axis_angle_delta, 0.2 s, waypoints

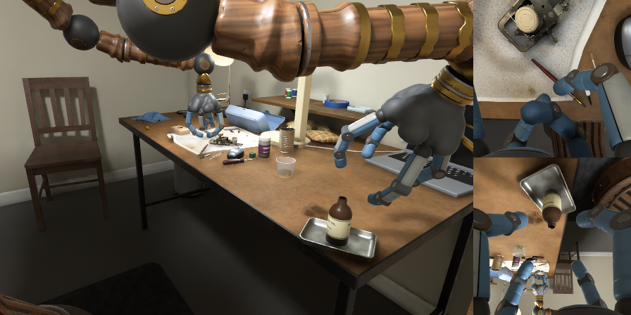R 708 -526 185, -1 51 -86, -72 59 36, 100, tips 0 -60 179, 60 0 179, 0 60 179, -60 0 179. L 785 243 54, 0 0 -100, 73 -68 0, 13, tips 0 16 163, 145 0 158, 0 -16 163, 26 0 113. Camera 196 -811 398, 54 77 -34, 82 -57 2

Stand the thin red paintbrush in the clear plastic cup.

right position: 0.0 0.0 0.2; rotation: 0.80 0.48 0.36 0.3; gripper: 10.1; thumb: 0.0 -0.1 0.1; index: 0.0 0.0 0.0; middle: 0.0 0.0 0.0; ring: 0.0 0.0 0.0
left position: 0.0 0.0 0.0; rotation: -0.17 -0.34 -0.93 0.6; gripper: 1.3; index: 0.1 0.0 -0.1; middle: 0.0 0.0 -0.1; ring: 0.0 0.0 0.0
